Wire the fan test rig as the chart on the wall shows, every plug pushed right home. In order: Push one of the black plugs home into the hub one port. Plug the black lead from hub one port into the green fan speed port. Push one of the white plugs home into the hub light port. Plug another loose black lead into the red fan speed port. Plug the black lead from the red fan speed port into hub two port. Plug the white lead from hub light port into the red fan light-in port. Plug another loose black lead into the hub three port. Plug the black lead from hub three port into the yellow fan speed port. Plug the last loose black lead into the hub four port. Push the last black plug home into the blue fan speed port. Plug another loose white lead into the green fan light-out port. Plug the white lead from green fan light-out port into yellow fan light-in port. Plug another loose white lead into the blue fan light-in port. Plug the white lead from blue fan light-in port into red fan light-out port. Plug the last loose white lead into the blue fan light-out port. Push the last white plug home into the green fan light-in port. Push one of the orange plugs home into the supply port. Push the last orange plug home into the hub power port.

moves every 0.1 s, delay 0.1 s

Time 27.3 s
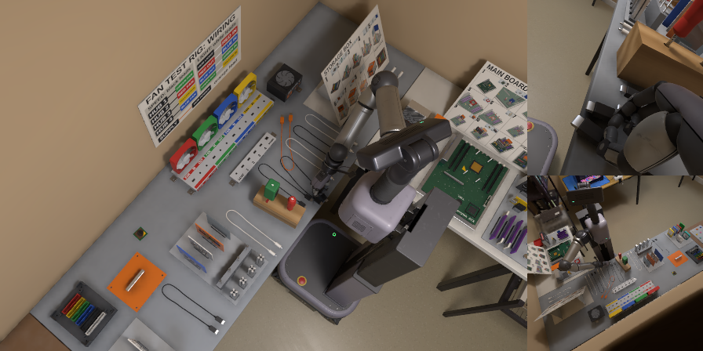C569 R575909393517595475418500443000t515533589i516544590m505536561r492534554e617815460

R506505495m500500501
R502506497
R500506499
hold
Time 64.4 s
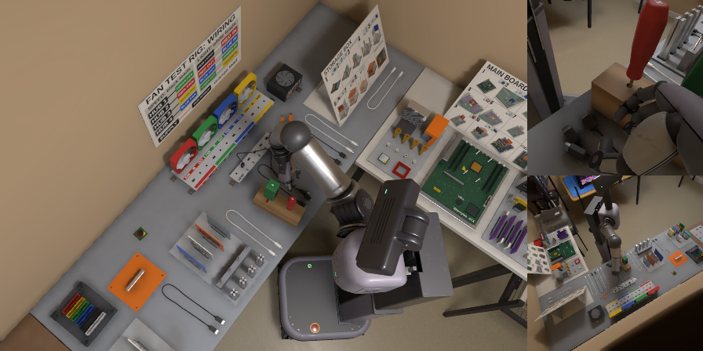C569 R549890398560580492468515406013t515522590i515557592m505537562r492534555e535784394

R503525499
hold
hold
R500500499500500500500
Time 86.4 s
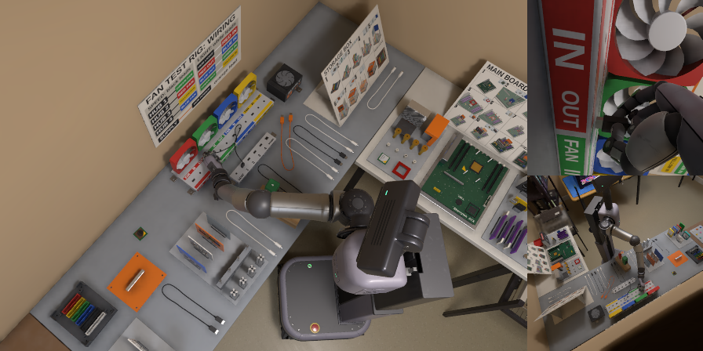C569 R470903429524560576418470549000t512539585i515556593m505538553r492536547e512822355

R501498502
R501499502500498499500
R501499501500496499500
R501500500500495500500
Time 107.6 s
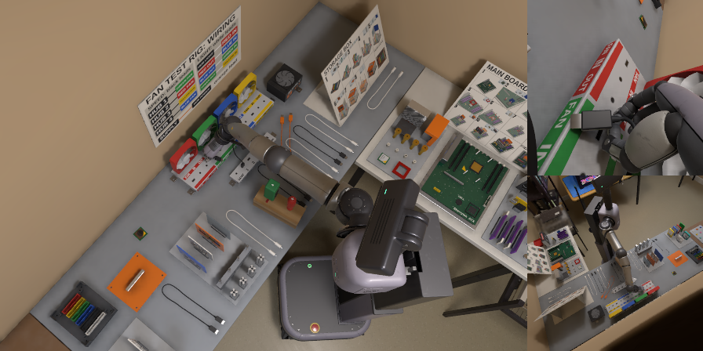C569 R466904428488598512427500432000t513539590i516545592m505538552r492536547e526822392

R499484474500508500500
R499488473501509500500
R500490476501508500500
R500493481500506499500
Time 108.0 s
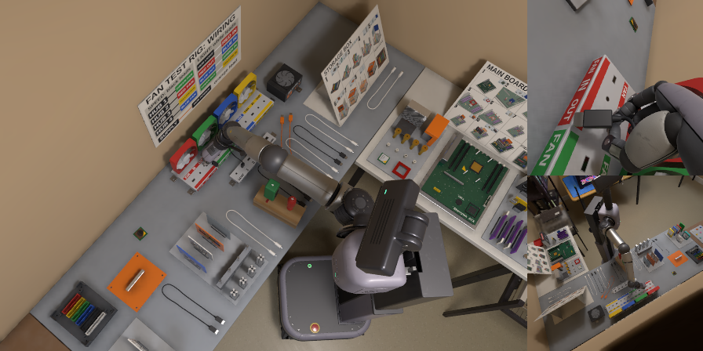C569 R465899422488598513422499437000t513539590i516545592m505538552r492536547e522809386

R500495486500504499500
hold
R501498495500501500500
hold
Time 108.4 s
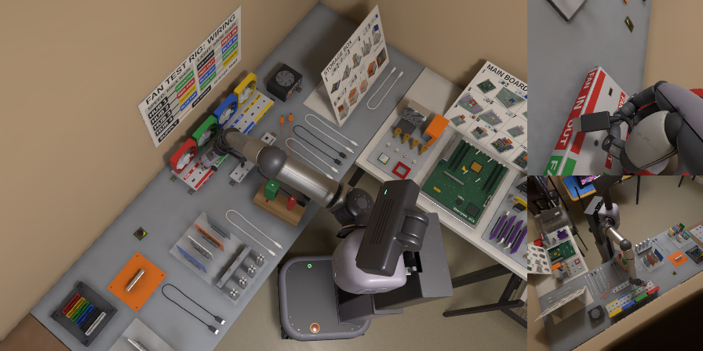C569 R465897416490598515418500443000t513539590i516545592m505538552r492536547e520804382

hold
hold
hold
hold
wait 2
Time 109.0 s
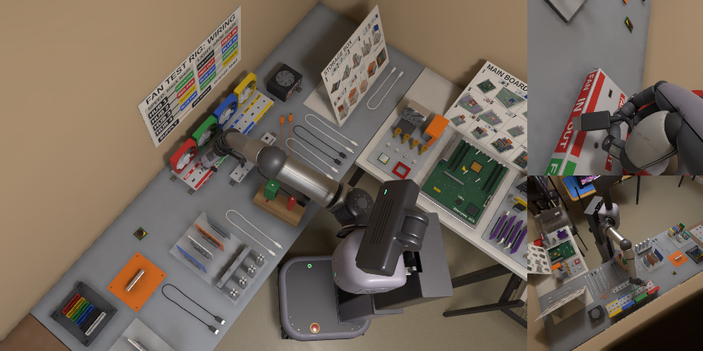C569 R465897416490598514418500443000t513539590i516545592m505538552r492536547e520803382

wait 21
R502499495500502500500
R504500490499503500500
R507500483499505499500e501486496
R510501478499506499500
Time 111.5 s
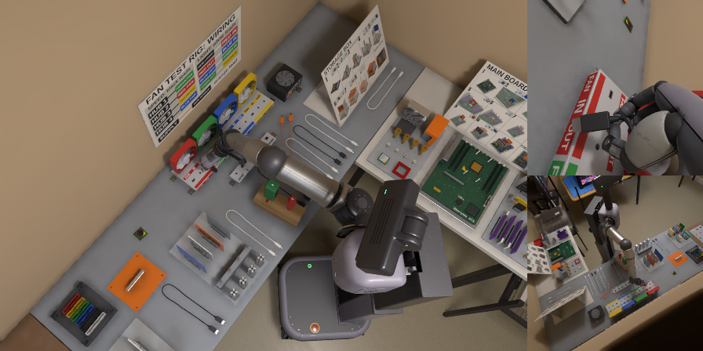C569 R465897415490599514417500444000t513539590i516545592m505538552r492536547e520802382

R511501473498507499500
R512502470498508499500
R513504469498508499500
R513507470498508499500
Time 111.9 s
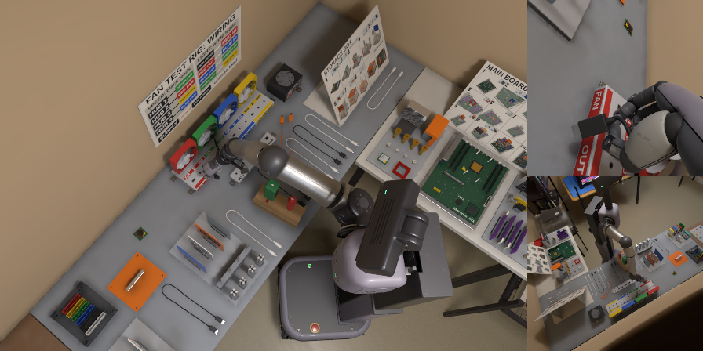C569 R468898407492599513413500451000t513539590i516545592m505538552r492536547e521797380

R512512472498508499500
R511518475498507498500
R509523480498506499500
R508525484499504499500
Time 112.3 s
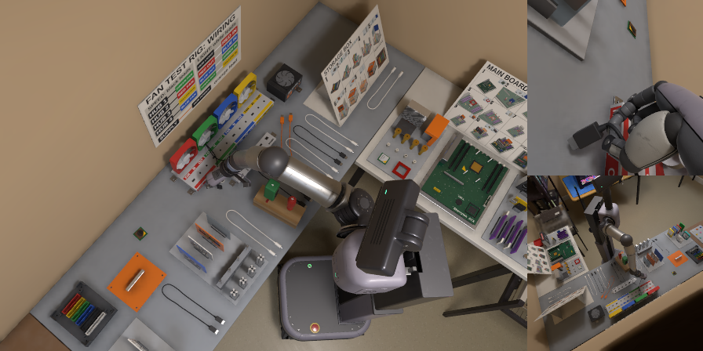C569 R471902397494599511409500459000t513539590i516545592m505538552r492536547e520794378

R506523487499503500500
R505520490499503500500
R503515492
R502510495
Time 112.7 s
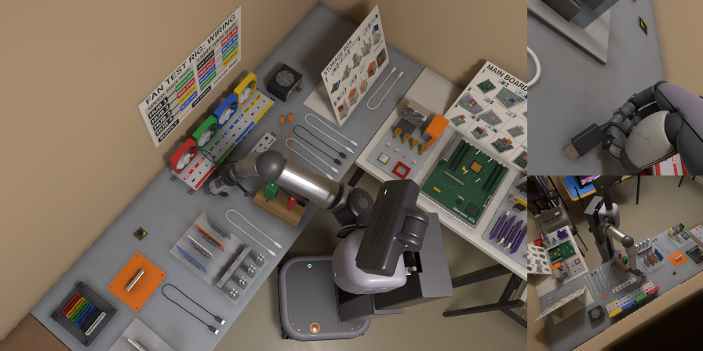C569 R473910392496599510407500463000t513539590i516545592m505538552r492536547e518799377

R502506496
hold
hold
hold
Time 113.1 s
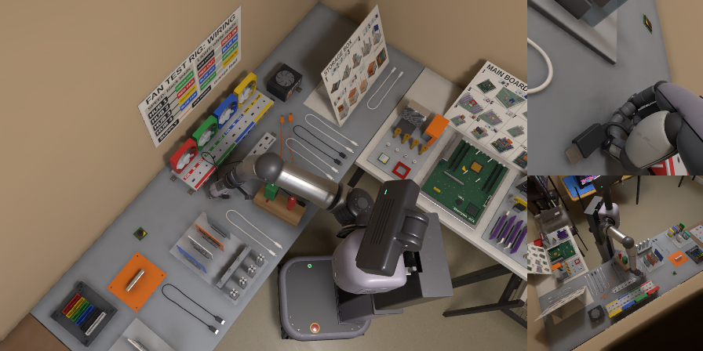C569 R474913391496599510407499464000t513539590i516545592m505538552r492536547e518802376

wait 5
Rt509527469
Rt507523476i507474474m500499502r500500501
Rt503506493i502490491m500499505r500499504
Rt500482500i498512499m500500506r500499506
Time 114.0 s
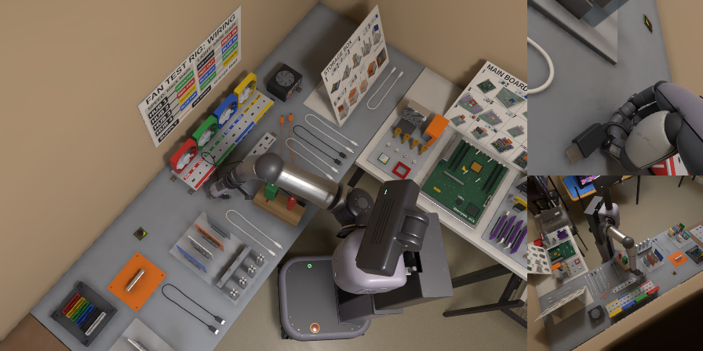C569 R474913391496599510407499464000t513539590i516545592m505538553r492536547e518802376

Rt500477500i497520500m500499508r500500506
Rt500478502i498520502r500499505
Rt500487501i498511501
Rr500499502
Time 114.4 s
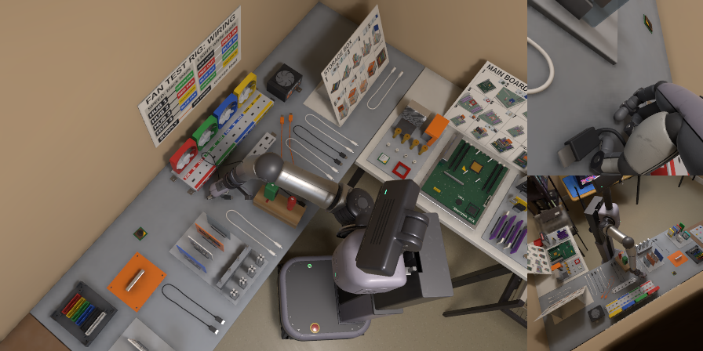C569 R474913391496599510407499464016t513520591i514561591m505536561r492535554e518802376

hold
hold
R499494500
R498488501
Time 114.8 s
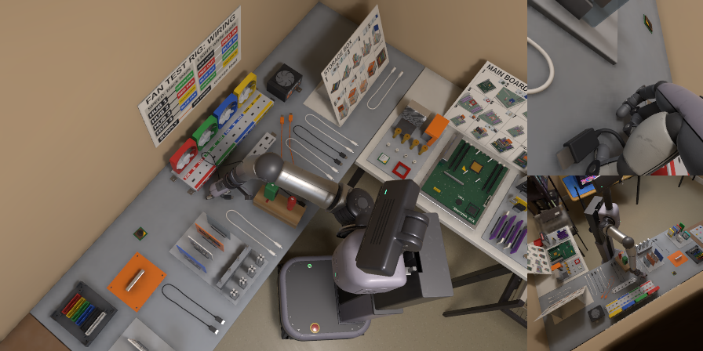C569 R474913391496599510407499464023t514514591i513564592m505536562r492534555e518802376

R496481502
R495476502
R495475502
R495476502
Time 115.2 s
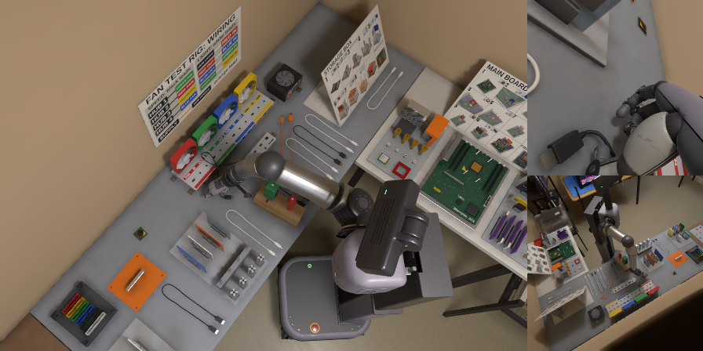C569 R472908392496599510407499464023t514514591i513564592m505536562r492534555e519798376

R496480502
R497485501
R499491500
hold
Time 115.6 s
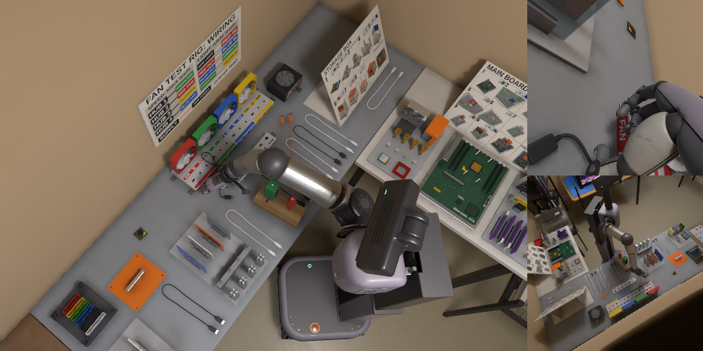C569 R471901393496599510407499464023t514514591i513564592m505536562r492534555e520793376

hold
hold
R500489499498496499500
R500477500495491498500
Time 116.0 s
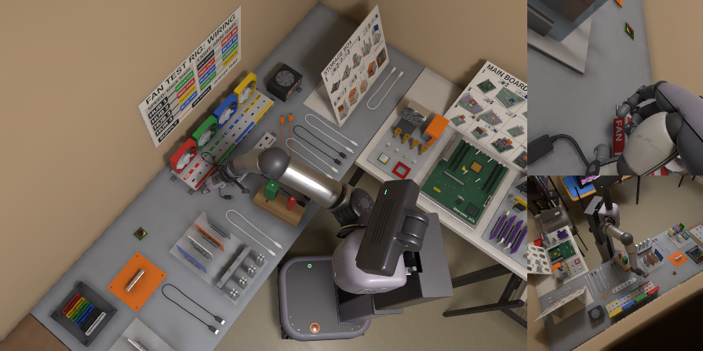C569 R471901393496599510407499464023t514514591i513564592m505536562r492534555e520792376

R499462501492484496500
R500452501490479494500
R500445501489476491500
R501443500490476490500
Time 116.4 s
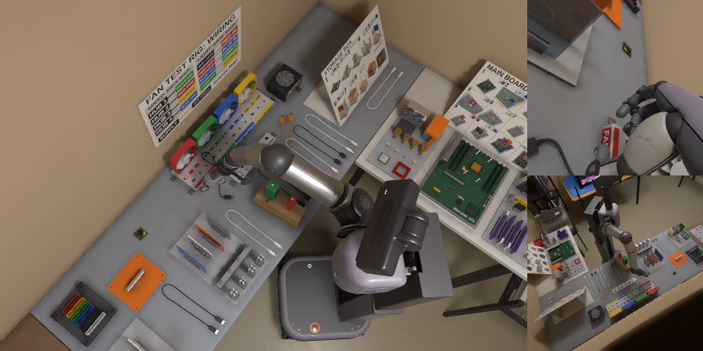C569 R470891393498600501413498451023t514514591i513564592m505536562r492534555e522787377

R502449500491478490500
R502458500493482492500
R502474500496489494500
R501487500498494497500
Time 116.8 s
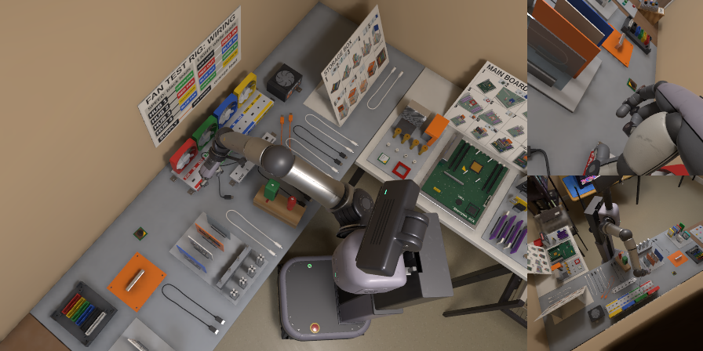C569 R470873393509599491428500430023t514514591i513564592m505536562r492534555e523785375

R501495499
hold
hold
B500499500
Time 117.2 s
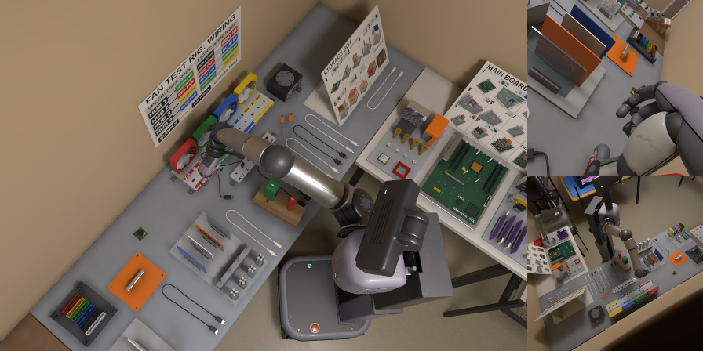C569 R471870393512599490432500426023t514514591i513564592m505536562r492534555e523785374

B503491500
B509477500
B515463501
B518454501
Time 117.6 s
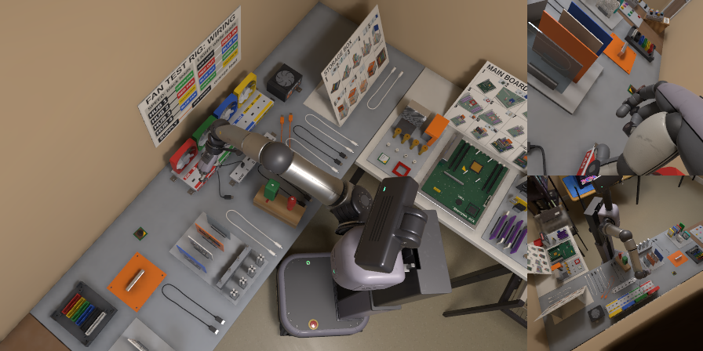C569 R469869398511599490432500426023t514514591i513564592m505536562r492534555e521785379

B518451501
B517456500
B513466500
B507481500
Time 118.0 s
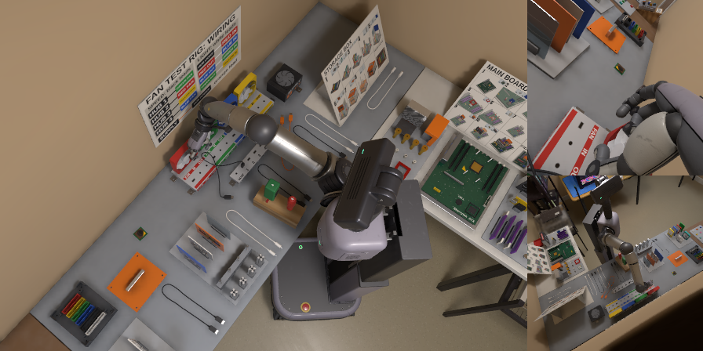C569 R459871419512599489432500426023t514514591i513564592m505536562r492534555e512785398

hold
hold
hold
hold
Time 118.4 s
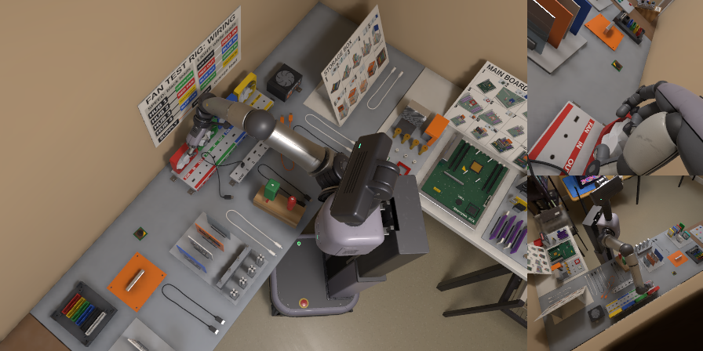C569 R458870421512599490432500426023t514514591i513564592m505536562r492534555e510784402

hold
hold
hold
hold
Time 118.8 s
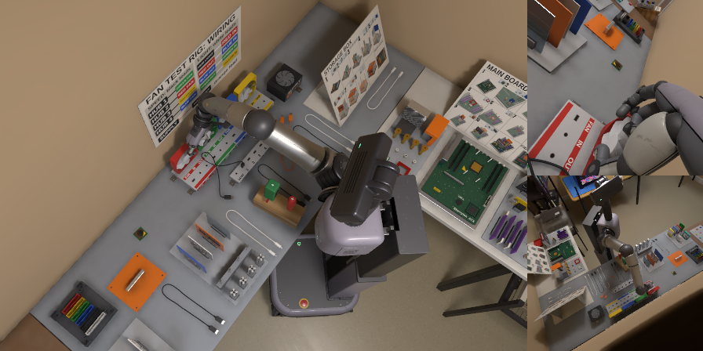C569 R458870421512599489432500426023t514514591i513564592m505536562r492534555e510785403

R504502492499495498500t500501500
R507507484497490495500
R512513472494483492500t500506498i501494498m500500499r500500499
R515516463493478489500t500503500i500497500m500501500r499500500
